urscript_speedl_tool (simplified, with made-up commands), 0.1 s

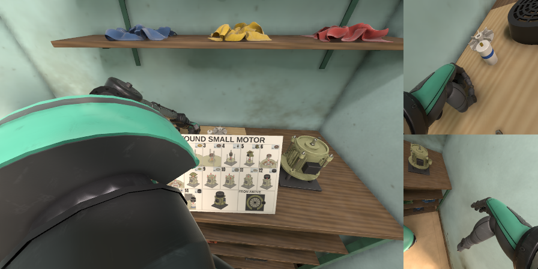R 420 106 -261, 0 100 0, 76 0 66, 96, tips 15 -12 123, 21 106 124, 4 106 125, -13 107 122, -28 104 102. L -46 581 680, 1 100 0, -58 1 -82, 0, tips 18 -35 106, 19 -57 108, 6 -43 74, -10 -40 66, -21 -39 59. Base. Head 57 39. Camera 587, 0 63 77, 100 1 0

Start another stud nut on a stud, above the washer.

right: speedl(in_tool([0.000, 0.000, 0.000, 0.00, 0.00, 0.00]), a=5)
right: rq_move(0)
right: set_thumb([0.000, 0.000, 0.000])
right: set_index([0.000, 0.000, 0.000])
right: set_middle([0.000, 0.000, 0.000])
right: set_ring([0.000, 0.000, 0.000])
right: set_little([0.000, 0.000, 0.000])
left: speedl(in_tool([0.000, 0.000, 0.000, 0.00, 0.00, 0.00]), a=5)
left: rq_move(255)
left: set_thumb([-0.002, -0.013, -0.004])
left: set_index([0.002, 0.015, -0.002])
left: set_middle([0.000, 0.000, 0.000])
left: set_ring([0.000, 0.000, 0.000])
left: set_little([0.000, 0.000, 0.000])
set_base([0.000, 0.000, 0.00])
set_head([0.00, 0.00])
